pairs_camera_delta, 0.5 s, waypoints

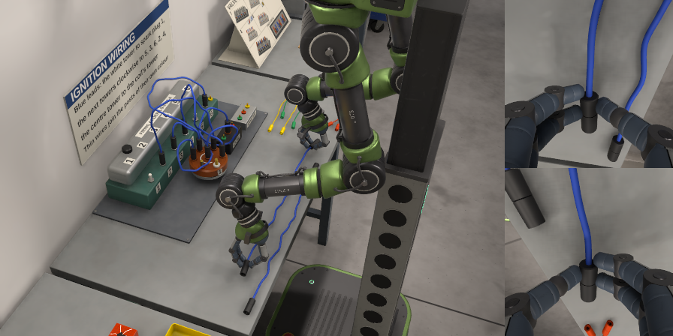R 201 -79 2112, 0 59 80, -83 -45 33, 10, tips 0 -14 144, 12 13 146, -12 13 147. L -15 259 1748, -13 80 58, 93 30 -21, 10, tips 0 14 144, 12 -13 146, -12 -12 146. Base. Camera 1420, 0 -73 -68

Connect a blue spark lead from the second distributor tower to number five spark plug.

R: position x=-88 y=-83 z=-31 rotation rx=-3.1 ry=-7.7 rz=+18.7 grip=-10 thumb thumb_x=+0 thumb_y=+18 thumb_z=-8 index index_x=+0 index_y=-17 index_z=-7 middle middle_x=+0 middle_y=-18 middle_z=-8 | L: position x=-76 y=-70 z=-36 rotation rx=+17.5 ry=-9.9 rz=+6.5 grip=-10 thumb thumb_x=+0 thumb_y=-18 thumb_z=-8 index index_x=+0 index_y=+17 index_z=-7 middle middle_x=+0 middle_y=+17 middle_z=-8 | base forward=+0 left=+0 turn_left=+0.0
